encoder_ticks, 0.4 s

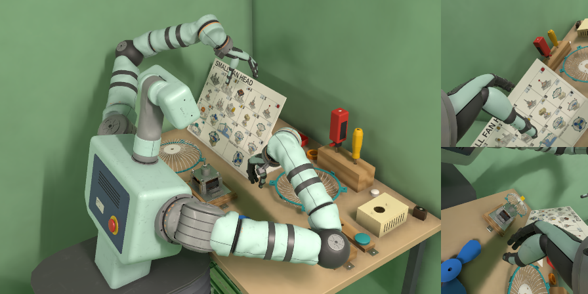R joints 74 54 -30 127 127 -97 23, 405 -66 133, 0 2 -100, -1 100 2, 16, tips 13 25 105, 20 53 105, 5 54 106. L joints 136 83 -84 102 -110 92 -166, 554 221 313, 0 0 -100, -99 17 0, 81, tips 13 10 103, 18 -89 104, 3 -90 105. Torso joints 128. Base. Camera -286 -1021 1006, 43 72 -54, 84 -54 -5
2888,2664,1703,3493,3495,945,2310,16,13,25,105,20,53,105,5,54,106,3590,2990,1087,3213,799,3099,158,81,13,10,103,18,-89,104,3,-90,105,128,0,0,2048

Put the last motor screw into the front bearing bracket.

2712,2801,1836,3423,3581,915,2113,15,13,25,105,20,53,105,5,53,106,3587,2990,1086,3213,799,3096,160,81,13,10,103,18,-89,104,3,-90,105,129,0,0,2048
